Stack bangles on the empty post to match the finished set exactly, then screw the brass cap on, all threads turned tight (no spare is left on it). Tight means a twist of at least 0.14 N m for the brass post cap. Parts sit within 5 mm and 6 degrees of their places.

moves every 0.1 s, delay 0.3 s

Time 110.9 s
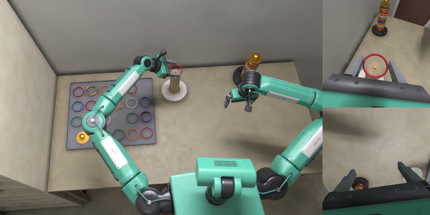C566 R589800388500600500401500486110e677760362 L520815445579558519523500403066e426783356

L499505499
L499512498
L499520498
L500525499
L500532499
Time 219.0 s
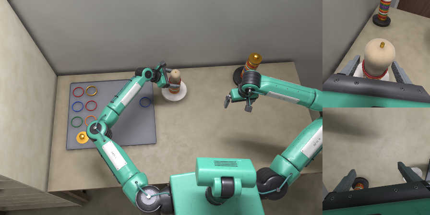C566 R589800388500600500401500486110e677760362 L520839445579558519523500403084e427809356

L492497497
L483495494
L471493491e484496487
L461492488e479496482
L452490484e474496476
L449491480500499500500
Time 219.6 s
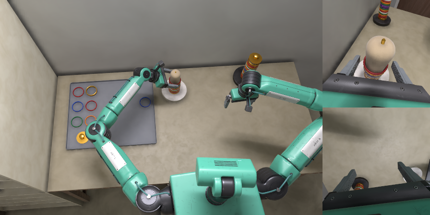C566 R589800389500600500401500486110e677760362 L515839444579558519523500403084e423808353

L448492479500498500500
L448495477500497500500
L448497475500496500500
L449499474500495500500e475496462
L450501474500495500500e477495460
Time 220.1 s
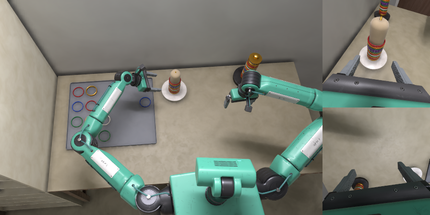C566 R589800388500600500401500486110e677760362 L489835435579558521526500403084e407806336

L451503473499494499500
L451506472499494500500
L451508472500494500500
L452511472500493500500
L452513473500493500500
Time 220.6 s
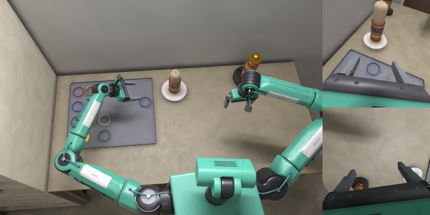C566 R589800388500600500401500486110e677760362 L462835421576558529536500407084e394805314

L453516473500493500500
L454520473500493500500
L457524474500494500500
L460528475500494500500
L466531479500495500500
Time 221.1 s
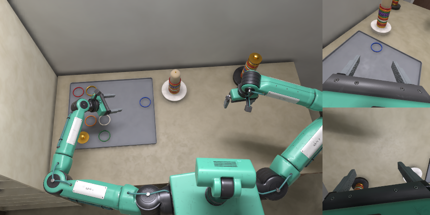C566 R589800388500600500401500486110e677760362 L436843407572558539547500412084e388804292

L472532484500496501500
L482527489e500501497
L490518494e500500502
L497508497
hold
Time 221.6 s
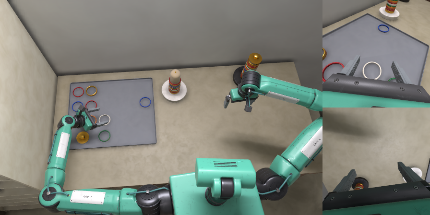C566 R589800388500600500401500486110e677760362 L417859396568558545555500417084e387803282

L501499499
hold
hold
hold
hold
L502498500
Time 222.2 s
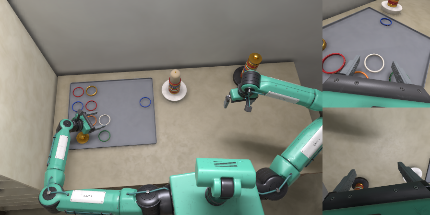C566 R589800388500600500401500486110e677760362 L415862396568558545555500417084e387803283

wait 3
L505503503
L510508506
L512514507
L511516507
L507516504
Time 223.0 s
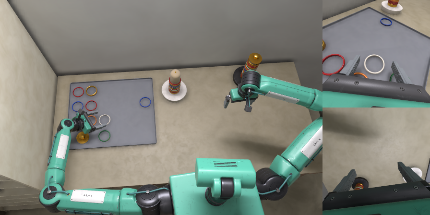C566 R589800388500600500401500486110e677760362 L418865398568558545555500417084e388804284

L503514501
L501508499
hold
hold
L500500499500500500472
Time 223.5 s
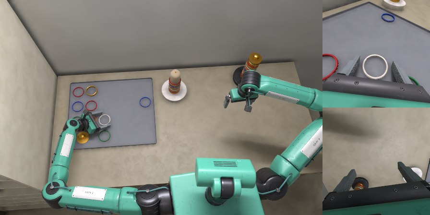C566 R589800388500600500401500486110e677760362 L420872399568558545555500417084e388808288

hold
hold
hold
hold
hold
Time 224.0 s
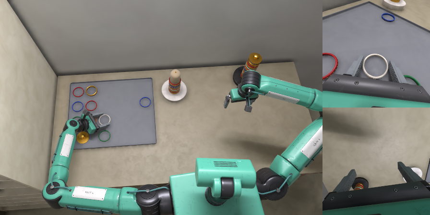C566 R589800388500600500401500486110e677760362 L420872399568558545555500417067e388808288

L501492499
L503483500
L507470502
L513460505
L521455509500502500500
L528454513500503500500
L535457515500504500500
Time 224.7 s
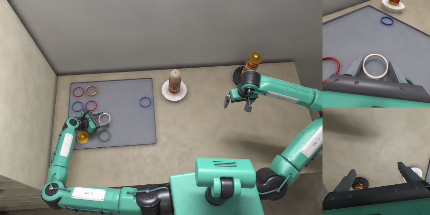C566 R589800388500600500401500486110e677760362 L422863400568558545555500417067e388805286

L538460517500505500500e503497524
L541462518500505500500e504496529
L542465518500506499500
L543468519501506499500
L544470519501506500500
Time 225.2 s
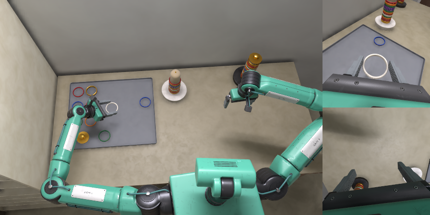C566 R589800388500600500401500486110e677760363 L440839409571558540549500413067e389802295

L546472520500505500500
L547473520500505500500e514493542
L547476520500506500500
L547477520501506500500
L548480521501505500500
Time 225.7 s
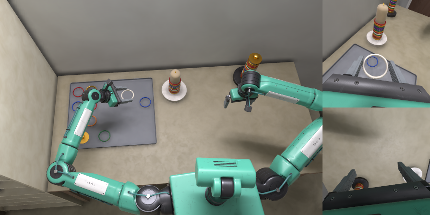C566 R589800388500600500401500486110e677760362 L462826418575558533540500409067e394801314

L548482522500505500500
L550486521500505500500
L550488521501505500500e529493540
L551492522501504500500
L549495522500503500500
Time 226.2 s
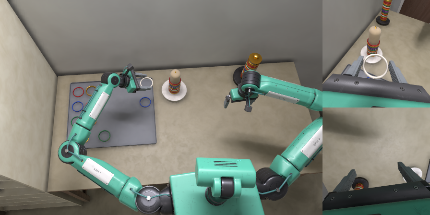C566 R589800388500600500401500486110e677760362 L487815430578558524530500405067e406799336

L546500520500502500500
L540503518501501500500
L530504513
L519504508500500500500e516498513
L508502503500500500500e508498506
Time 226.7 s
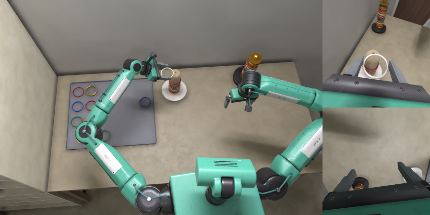C566 R589800389500600500401500486110e677760362 L513813442579558519524500403067e423797355

hold
hold
hold
hold
hold
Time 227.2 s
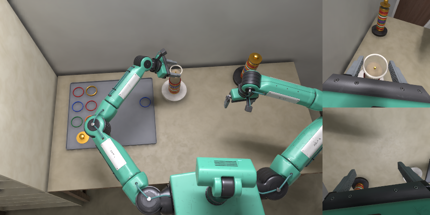C566 R589800388500600500401500486110e677760362 L520815445579558519524500403067e427796358

L499499498
hold
L499499498
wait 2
L500506499
L500514499
L500523499
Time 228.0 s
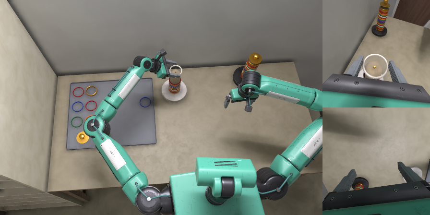C566 R589800388500600500401500486110e677760362 L520815445579558519524500403067e427796357

L500528499
L500533499
L499535499
L499529499
L500520499500500500518e502508500
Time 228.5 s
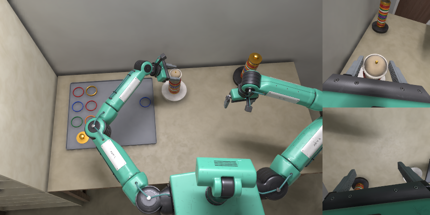C566 R589800389500600500401500486110e677760362 L520830445579558519524500403067e427804357

L500509499
hold
hold
hold
hold
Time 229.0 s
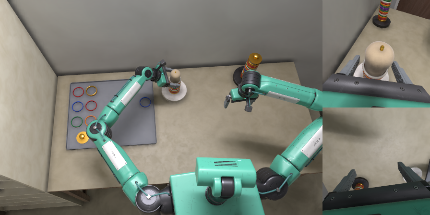C566 R589800388500600500401500486110e677760362 L520838445579558519523500403085e427808356

L493497497
L484495495
L471493491
L462492486
L454492481
L450491477e471495471
L451493473500499500500
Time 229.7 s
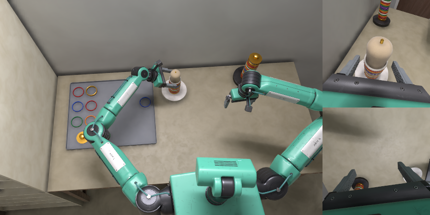C566 R589800389500600500401500486110e677760362 L509835442579558519524500403085e420808350

L452495470500498500500
L453498467500498500500
L454499466500497500500
L456501466499497500500
L457503465499497500500
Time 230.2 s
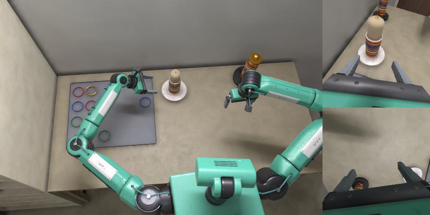C566 R589800388500600500401500486110e677760362 L485833429579558521526500403085e403806331

L458504464500497500500e481495454
L457507463500496500500e483493452
L458509463500496500500e486493452
L459511463500496500500
L460512464500496500500
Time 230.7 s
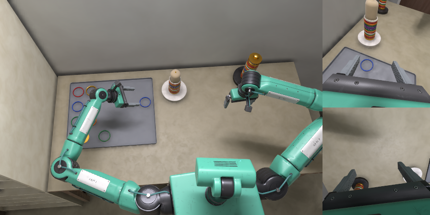C566 R589800388500600500401500486110e677760362 L461834411577558526532500405085e391804305

L460514464500496500500
L460517463500496500500
L462520464499496500500
L463524465499496500500
L465528467500496500500
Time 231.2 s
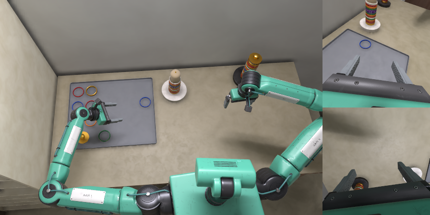C566 R589800388500600500401500486110e677760362 L439841392575558533540501408085e387800280

L470530472500497500500
L476531478
L484526485500499501500
L491518492
L497508496
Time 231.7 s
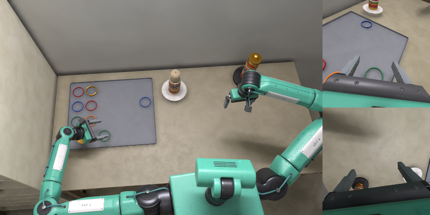C566 R589800388500600500401500486110e677760362 L420856375573558537546500411085e387795267

hold
hold
hold
hold
hold
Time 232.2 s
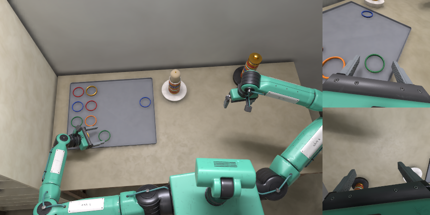C566 R589800388500600500401500486110e677760363 L417862372572558538546500411085e387795266

L502499500
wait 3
L506502502
L510507504
L513513505
L512517505
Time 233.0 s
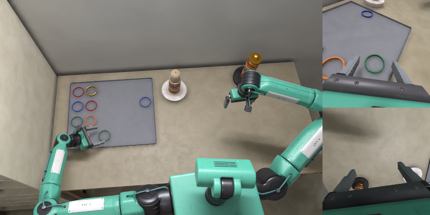C566 R589800388500600500401500486110e677760362 L418863373572558538546500411085e387795267

L508517503
L503514501500500500500
L501507499
hold
hold
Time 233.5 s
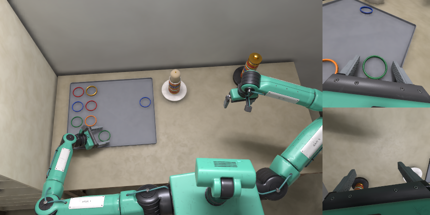C566 R589800388500600500401500486110e677760362 L422871375572558538546500411085e387799271

L501500500500500500471
hold
hold
hold
hold
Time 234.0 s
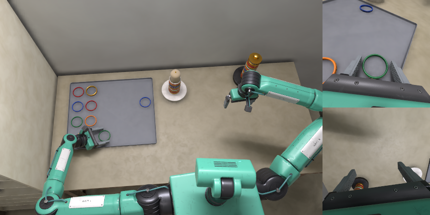C566 R589800388500600500401500486110e677760362 L422872375573558538546500411068e387799272

hold
L501492499
L502483500
L506471503
L512462507
L520457513500501500500
L526456518500502500500
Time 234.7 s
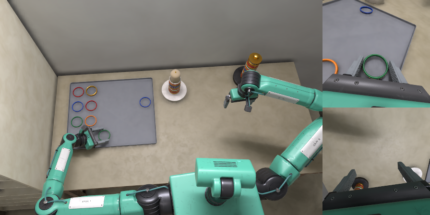C566 R589800388500600500401500486110e677760362 L422867375572558538546500411067e387797270

L531458522500503500500
L535462524500503500500
L537466525501504499500e499505530
L538467525501504499500e501505534
L539468527500504500500e502506537
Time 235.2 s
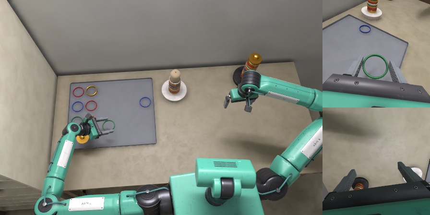C566 R589800388500600500401500486110e677760363 L435846384573559535544500410067e387799275

L540472527500503500500
L541473528501503500500
L541474527500503500500
L542476528500504500500
L542478529500504500500
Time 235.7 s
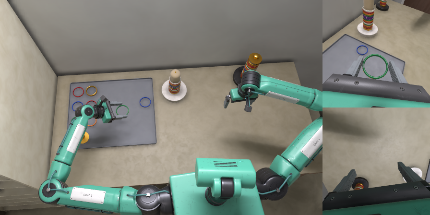C566 R589800389500600500401500486110e677760363 L455830399576558530538500407067e389801295

L543480529501504500500e517497549
L542481529501503500500e519494547
L543484529501503500500
L543486529500503500500
L544488530500503500500
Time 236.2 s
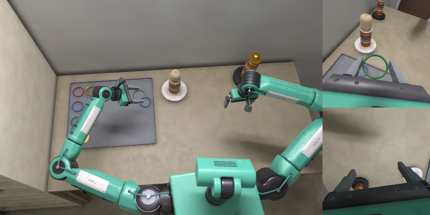C566 R589800389500600500401500486110e677760362 L477819415578558525531500405067e397801321

L544491530501502500500
L545494531501502500500e533495541
L544497530
L541501528500501500500
L535504524
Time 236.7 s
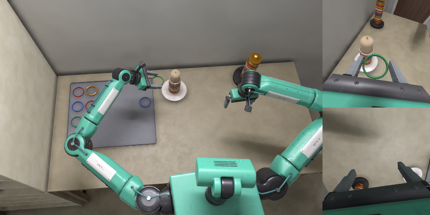C566 R589800389500600500401500486110e677760362 L500813431579558520525500403067e413799344

L525504518501500500500
L516504511
L507502504
hold
hold
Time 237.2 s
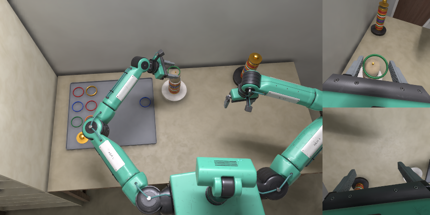C566 R589800389500600500401500486110e677760362 L520815445579558519523500403067e427799357

hold
hold
hold
L499499498
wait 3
L500506499
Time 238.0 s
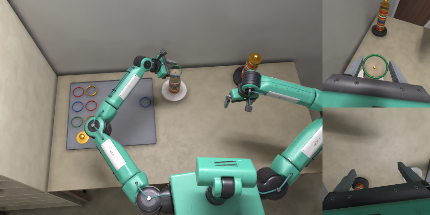C566 R589800388500600500401500486110e677760362 L520815445579558519524500403067e427799357

L500514500
L500521500e502510501
L500525499e501510500
L500529499
L499532498
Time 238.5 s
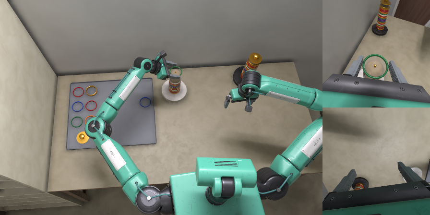C566 R589800389500600500401500486110e677760362 L520822445579558519524500403067e427802357

L499527498
L499518499500500500517
L500508499
hold
L500499499
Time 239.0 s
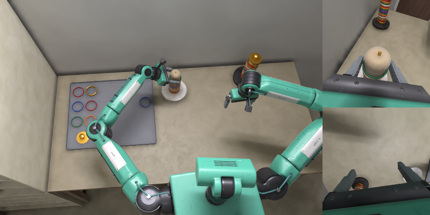C566 R589800389500600500401500486110e677760362 L520835445579558519524500403084e427809356

hold
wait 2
L493497497
L485496495
L473494492
L463492489
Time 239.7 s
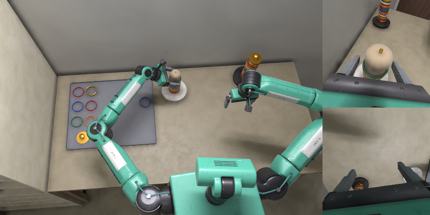C566 R589800389500600500401500486110e677760362 L519835445579558519523500403084e427809356

L455491485e476496479
L451492483500499500500e474496475
L449493482500498500500e474498472
L449495480500497500500e474498469
L450497479500496500500e475499467
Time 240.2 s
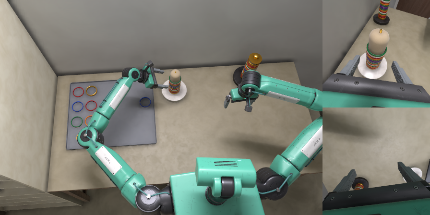C566 R589800388500600500401500486110e677760362 L496832438579558520525500403084e415808345

L450499478499494500500e476497466
L451501478499493500500
L451502478500493500500
L451504478500493500500
L451506478500492500500
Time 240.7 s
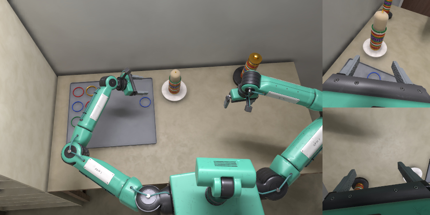C566 R589800388500600500401500486110e677760362 L469831427576558528535500406084e400806326

L451507477500492500500
L451508476500492500500
L451510477500491500500e489492462
L452512477500491500500
L453513477500491500500
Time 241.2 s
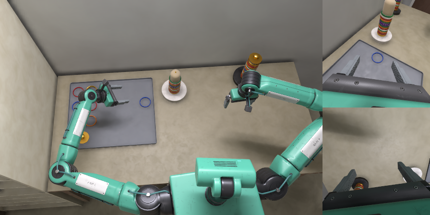C566 R589800388500600500401500486110e677760362 L442835415571558539548500413084e391806304

L453516477500491500500
L454518477500491500500
L455520478500491500500
L457524479500491501500
L459528480500492501500
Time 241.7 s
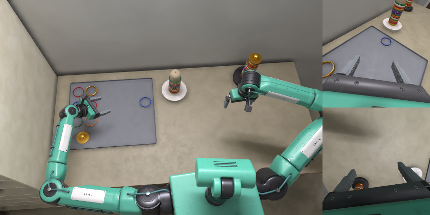C566 R589800388500600500401500486110e677760362 L417844404564558551562500422084e387802285

L466529483500494500500
L472529486500496500500
L482523491
L490516494500499501500
L497508497
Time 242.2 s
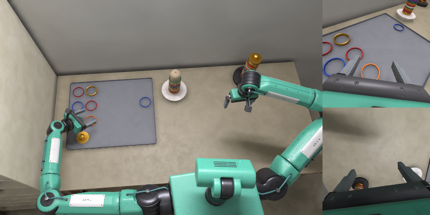C566 R589800388500600500401500486110e677760362 L399858396558558558571500429084e387801277

hold
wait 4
L502498500
hold
hold
hold
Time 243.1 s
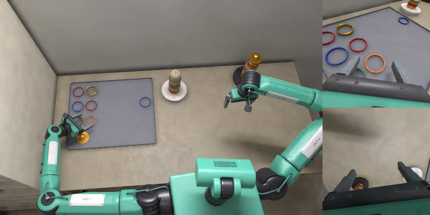C566 R589800388500600500401500486110e677760362 L396863394557558558571500430084e387802277

L505502503
L509507506
L510513508
L509517507
L506517504
L503513501
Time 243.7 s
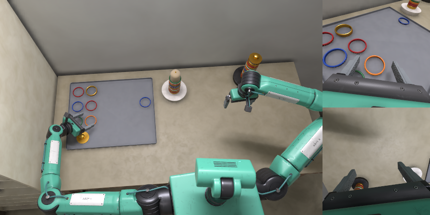C566 R589800388500600500401500486110e677760362 L398865397557558558571500430084e387804280

L501507499
hold
hold
L500499500499500500472
hold
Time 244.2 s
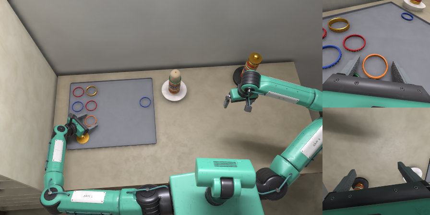C566 R589800388500600500401500486110e677760362 L400872398557558558571500430084e388807282

hold
hold
hold
hold
L502492499
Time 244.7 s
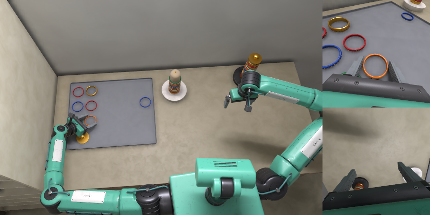C566 R589800388500600500401500486110e677760362 L400872398557558558571499430066e388807282

L503484500
L507472502
L513464504
L521458508501502500500e499489500
L529457511501504500500
L535460513500505500500
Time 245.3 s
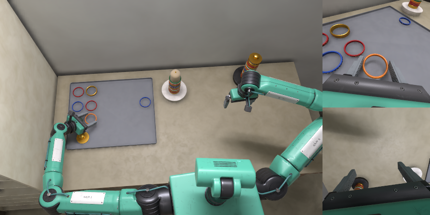C566 R589800388500600500401500486110e677760362 L403862399557559558571500430066e387804280

L539464514500506499500
L542466516500507499500
L543468516500508500500
L543470516500508500500
L544472516500508500500
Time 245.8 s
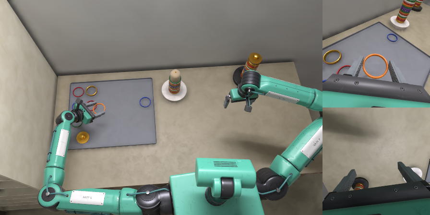C566 R589800388500600500401500486110e677760362 L421842407563558552564500423066e388802286

L546474517501508500500e506501534
L546475517501507500500e507499535
L547477517500507500500e509499537
L548478517500508500500e511500538
L548479518500508500500e514500541
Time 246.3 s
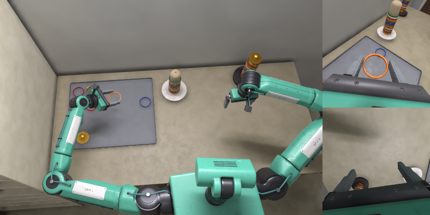C566 R589800388500600500401500486110e677760362 L444828416569558543553500415066e390802301

L548481518500508500500e516499541
L548483518501507500500e518498541
L548485518501507500500e520497540
L549487517500507500500e523498541
L549488518500507500500e526496542
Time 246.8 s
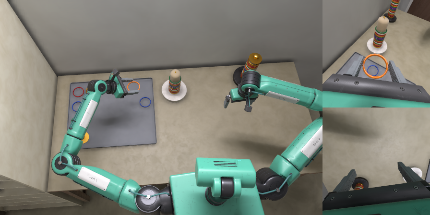C566 R589800389500600500401500486110e677760362 L470818426575558532540500408066e398802322

L549491518500506500500
L550492518501505500500
L550495518501505500500
L548498518501504500500
L545502517500503500500e531498529
